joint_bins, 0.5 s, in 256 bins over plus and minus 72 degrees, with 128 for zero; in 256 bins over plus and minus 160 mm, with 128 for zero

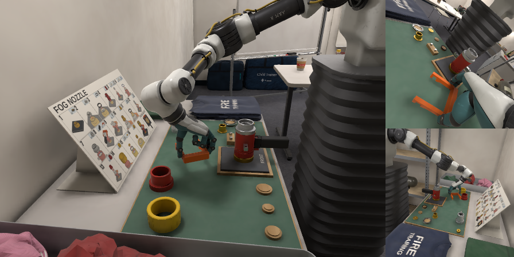R joints -9 66 70 95 -101 -135, 199 -574 87, -1 -1 -100, -43 90 -1, 76, tips 15 2 124, 23 93 125, 6 93 125, -10 42 57, -22 41 51. Torso joints 447. Base. Camera 903 -489 490, -90 -11 -42, -11 99 -2

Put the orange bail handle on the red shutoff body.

147 122 129 126 125 157 163 128 128 128 128 128 128 128 128 128 128 128 128 128 128 128 128 128 128 128
